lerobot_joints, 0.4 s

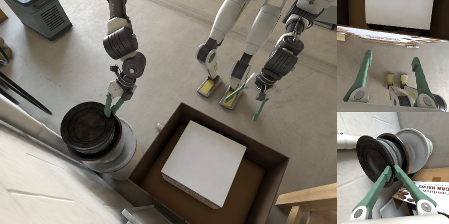R joints 99 17 -84 65 -52 -57 39, 785 -210 623, 57 -26 -78, -78 11 -61, 7. L joints 16 -10 1 124 -5 -85 -1, 434 220 574, 31 -13 -94, -2 -99 13, 124. Torso joints 281. Camera 928 238 1311, -36 -32 -88, -59 81 -5
{"right_j1.pos": 99.2, "right_j2.pos": 16.8, "right_j3.pos": -83.7, "right_j4.pos": 65.4, "right_j5.pos": -51.5, "right_j6.pos": -57.4, "right_j7.pos": 39.1, "right_grip.pos": 6, "left_j1.pos": 16.3, "left_j2.pos": -10.0, "left_j3.pos": 1.0, "left_j4.pos": 123.7, "left_j5.pos": -4.6, "left_j6.pos": -85.3, "left_j7.pos": -1.2, "left_grip.pos": 100, "t1.pos": 280.9}

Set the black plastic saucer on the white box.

{"right_j1.pos": 100.3, "right_j2.pos": 17.6, "right_j3.pos": -84.8, "right_j4.pos": 73.7, "right_j5.pos": -53.7, "right_j6.pos": -56.2, "right_j7.pos": 38.4, "right_grip.pos": 0, "left_j1.pos": 16.3, "left_j2.pos": -10.1, "left_j3.pos": 1.0, "left_j4.pos": 123.8, "left_j5.pos": -4.6, "left_j6.pos": -85.4, "left_j7.pos": -1.2, "left_grip.pos": 100, "t1.pos": 280.1}
